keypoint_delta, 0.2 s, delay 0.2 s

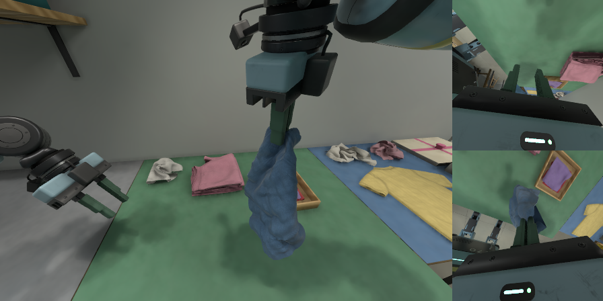R 87 118 218, 13 98 13, 64 -18 74, 2. L -262 309 223, 56 83 -8, 16 -1 99, 33. Base. Head -6 34. Camera 502, 0 56 83, 100 0 0

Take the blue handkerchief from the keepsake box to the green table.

R496499500492501499484500514 L498503499517485502522484502 B500500500
